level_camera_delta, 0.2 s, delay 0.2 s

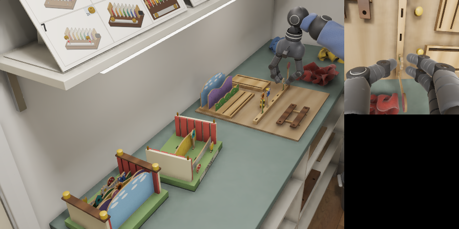R 409 699 1369, -10 99 8, -81 -12 57, 18, tips 0 -21 176, 15 19 178, -15 19 178. Base. Camera 1595, -4 52 85, 100 7 0

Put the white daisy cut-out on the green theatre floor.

R500500500500500500488t500507500i500493500m500491500 B500500500
